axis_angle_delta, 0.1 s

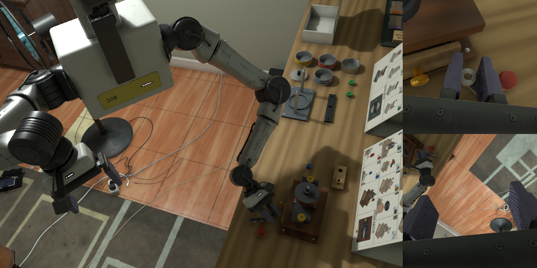R 521 -168 587, 18 19 -96, 4 -98 -18, 94. L 541 262 53, 84 22 -50, 25 -97 0, 21. Camera 981 -41 1202, -60 17 -78, 42 90 -14

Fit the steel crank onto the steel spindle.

right position: 0.0 0.0 0.0
left position: 0.5 0.7 4.9; rotation: 0.00 0.00 1.00 12.5; gripper: 0.0
